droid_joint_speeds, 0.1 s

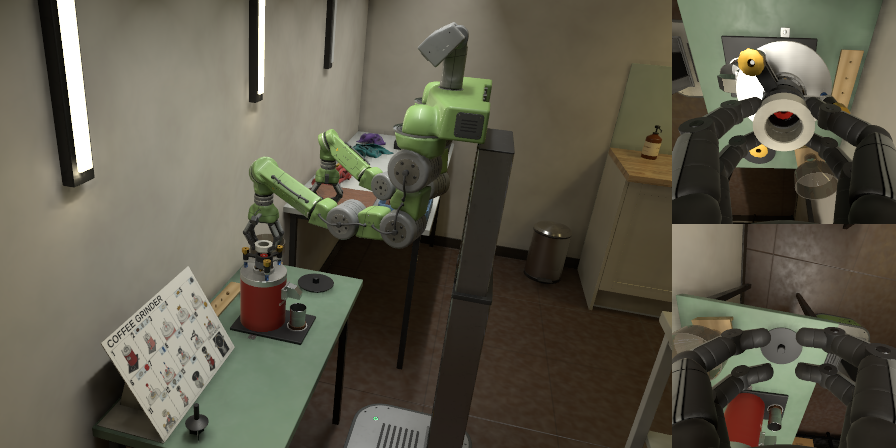R joints 28 -6 66 53 119 149 -101, 471 -406 998, 0 0 -100, -98 -21 0, 20, tips 19 -18 131, 18 18 130, -18 18 130, -18 -18 130. L joints -15 4 64 42 124 144 -41, 545 64 1012, 0 -3 -100, 100 0 0, 38, tips 20 26 145, 18 -28 146, -18 -27 146, -18 27 145. Torso joints 796. Base. Camera -53 1595 1811, 21 -89 -40, -96 -26 7

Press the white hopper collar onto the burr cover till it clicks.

[0.00, 0.00, 0.00, 0.00, 0.00, 0.00, 0.00, 0.84, 0.000, 0.000, 0.000, 0.000, 0.000, 0.000, 0.000, 0.000, 0.000, 0.000, 0.000, 0.000, -0.01, 0.01, -0.03, 0.01, 0.01, -0.01, 0.02, 0.82, 0.000, 0.000, 0.000, 0.000, 0.000, 0.000, 0.000, 0.000, 0.000, 0.000, 0.000, 0.000, 0.000, 0.000, 0.000, 0.00]
